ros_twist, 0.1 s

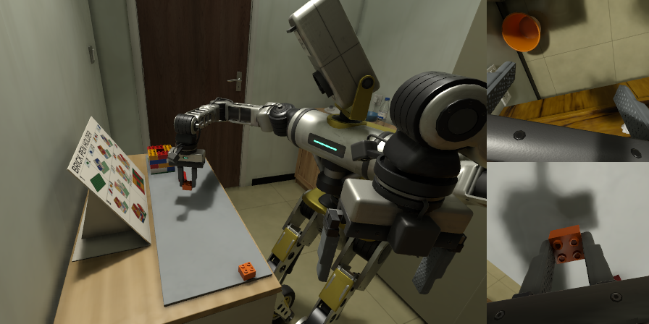R 359 -332 870, 0 0 -100, 78 -63 0, 30. L 400 300 1075, 0 0 -100, -75 66 0, 110. Base. Camera 677 380 1331, -55 -71 -43, -81 59 6

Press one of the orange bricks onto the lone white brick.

right_twist: {linear: {x: -0.035, y: -0.219, z: 0.084}, angular: {x: 0.01, y: -0.01, z: 0.22}}
right_gripper: {position: 0.000}
left_twist: {linear: {x: 0.000, y: 0.000, z: 0.000}, angular: {x: 0.00, y: 0.00, z: 0.00}}
left_gripper: {position: 0.110}
cmd_vel: {linear: {x: 0.000, y: 0.000}, angular: {z: 0.00}}
